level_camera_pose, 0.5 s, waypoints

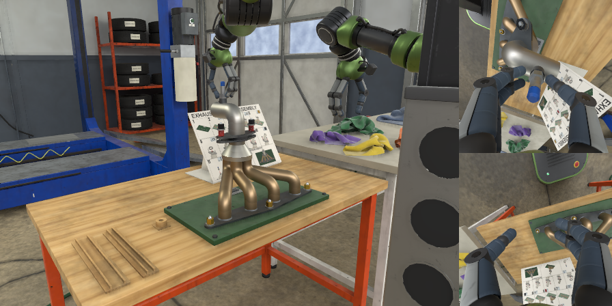R 340 132 978, 0 100 0, -88 0 -47, 62, tips 0 -40 145, 12 39 146, -12 39 147. L -23 93 1146, 9 99 -7, -81 11 58, 31, tips 0 25 145, 12 -23 147, -12 -24 147. Base. Camera 453, 0 25 97, 100 1 0
R585533494500600500412500453062t500500500i500500500m500500500 L494523537509599493419511558031t500500500i500500500m500500500 B500500500

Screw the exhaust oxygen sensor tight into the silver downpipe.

L494523537515598510421518441032m500499500
